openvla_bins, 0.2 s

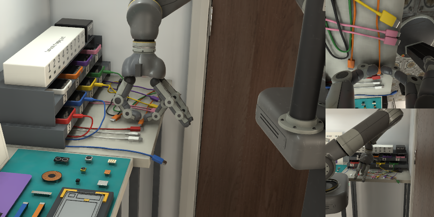R -52 29 1343, -3 98 19, 98 6 -18, 5, tips 0 -16 158, 30 117 163, 0 12 161, -30 118 163. Base. Camera 1415, 4 -92 -39

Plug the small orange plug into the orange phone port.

128 123 121 128 132 130 0 128 129 127 128 126 130 128 127 127 128 129 127 128 128 128
